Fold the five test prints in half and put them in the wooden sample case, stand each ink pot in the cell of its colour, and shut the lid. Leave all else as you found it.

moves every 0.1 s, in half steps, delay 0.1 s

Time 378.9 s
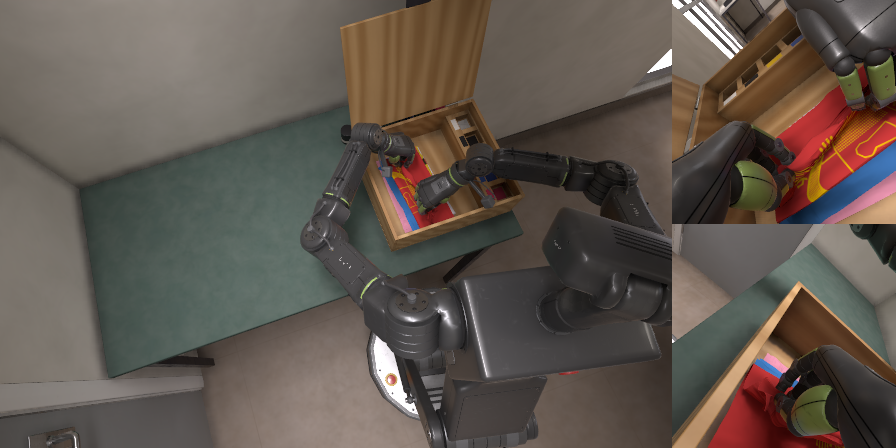C571 R565788363501600500406500467000t518551619i521563624m505543623r488551622l472553609e658731353 L543787397499600500406499467000t519449620i529443626m505454623r488453622l473451610e493737322

R486478492 L489482495
R484480491 L488484492
R484482491499500502500 L488484492
R484482491 L485486493499500502500
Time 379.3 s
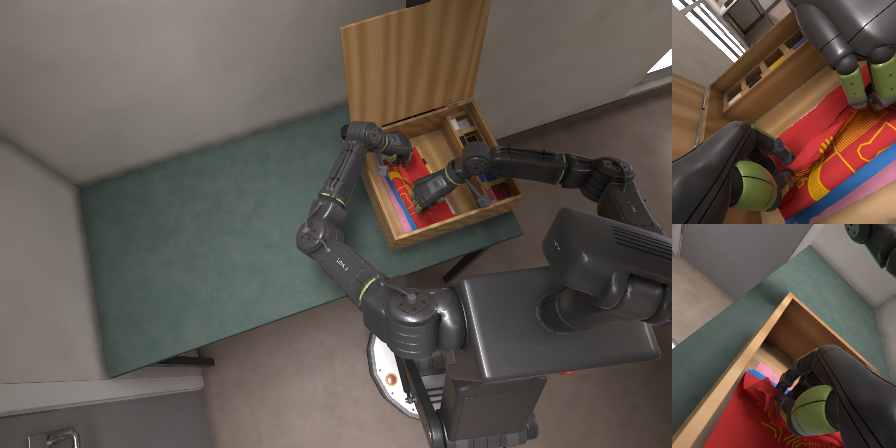C571 R561783361501600500406501467000t518551619i521563624m505543623r488551622l472553609e654729355 L540783396499600500406499467000t519449620i529443626m505454623r488453622l473451610e490736321

R480482490499500504500 L483486493499500504500
R476482489498500506500 L480486490498500506500
R476484489 L480486490
R479486487499500504500 L481488492499500504500
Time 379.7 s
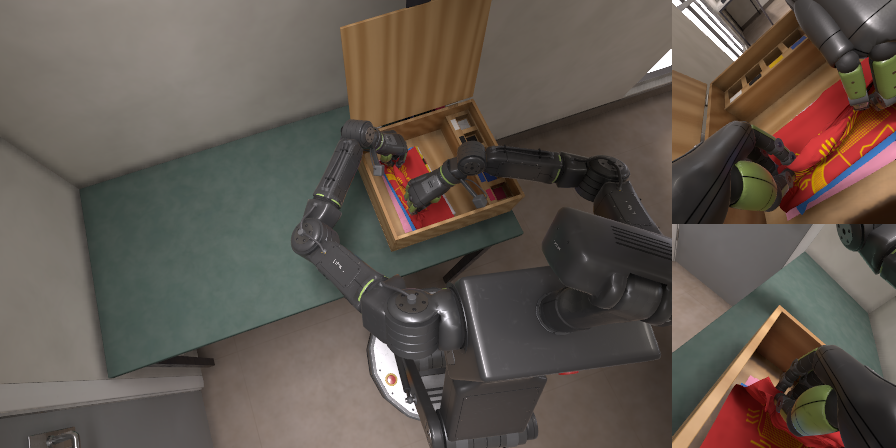C571 R556780359498600499406498467000t518551619i521563624m505543623r488551622l472553609e651729355 L535781394497600499406496467000t519449620i529443626m505454623r488453622l473451610e487734320

R482488490499500504500 L485490493498500506500
R488492492499500504500 L490492493
R497498495502500499500 L497498497501500496500
R504504499505500491500 L502504499503500489500
